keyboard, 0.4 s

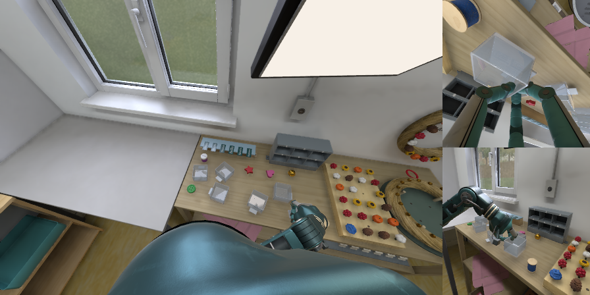R 314 676 203, 4 84 55, -100 0 7, 0, tips 0 -10 153, 7 4 151, -6 3 152. Base. Camera 765, 0 78 62, 100 0 0

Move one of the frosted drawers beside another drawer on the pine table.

> a10 f26 s7 i1 q3 z10 thumb 0 0 -1 index 1 0 1 middle 0 0 -1
